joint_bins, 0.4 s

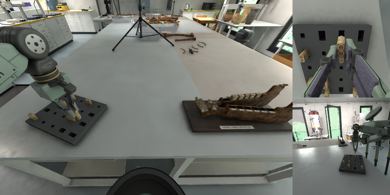R joints -104 110 68 109 63 103 100, 520 291 124, 0 0 -100, -93 36 0, 14. Torso joints 617. Base. Head -1 43. Camera 239 -1 451, 73 -1 -68, -1 -100 0

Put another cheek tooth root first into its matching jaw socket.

133 132 121 136 120 128 109 19 128 128 128 128 128 128
